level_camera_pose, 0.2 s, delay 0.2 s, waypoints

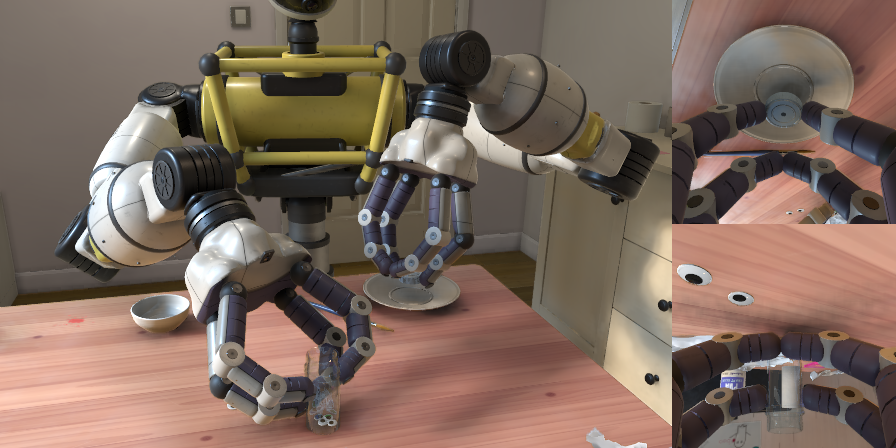R -18 403 583, 50 61 -61, 77 0 64, 0, tips 29 -14 210, 29 9 210, -29 29 211, -29 -29 211. L 107 376 905, -23 94 -25, 73 0 -68, 34, tips 30 29 234, 29 -30 234, -29 -11 228, -29 10 227. Camera 440, 0 32 95, 100 0 0
R496601396550561439577500564000t500500500i500500500m500500500r500500500 L527594476477594475573500432034t500500500i500500500m500500500r500500500

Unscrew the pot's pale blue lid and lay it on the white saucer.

R496603396t500502500i500499499m500498499r500503499 L527600476477594475574500432020t500478492i500533487m500510495r500490495
